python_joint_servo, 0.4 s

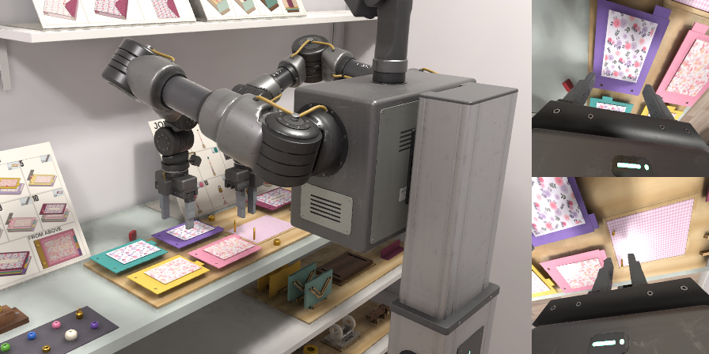R joints 103 1 -111 102 -67 8 8, 455 -18 903, -1 0 -100, 4 -100 0, 27. L joints 107 11 -127 92 -55 16 83, 552 131 893, 0 0 -100, -100 -4 0, 84. Torso joints 718. Base. Camera -556 945 1466, 66 -68 -32, -71 -70 1
right.servo_j([1.790, 0.016, -1.945, 1.782, -1.165, 0.145, 0.139])
right.gripper.move(0.027)
left.servo_j([1.866, 0.184, -2.222, 1.602, -0.967, 0.274, 1.444])
left.gripper.move(0.084)
torso.move(0.718)
base.move(0.000, 0.000, 0.000)

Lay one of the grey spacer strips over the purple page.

right.servo_j([1.803, 0.188, -1.971, 1.943, -1.161, 0.093, 0.113])
left.servo_j([1.773, 0.188, -2.187, 1.563, -0.993, 0.204, 1.411])
